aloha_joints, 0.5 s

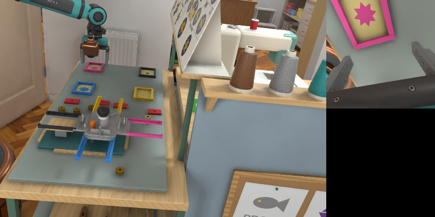R joints -16 4 103 -1 73 119, 668 167 68, 0 -1 -100, 97 -23 0, 102. Camera 641 -1324 620, 22 86 -46, 97 -19 11
[-0.271, 0.074, 1.791, -0.009, 1.276, 2.078, 0.92]

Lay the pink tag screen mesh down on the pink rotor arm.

[-0.364, 0.108, 1.782, -0.002, 1.248, 2.111, 0.92]
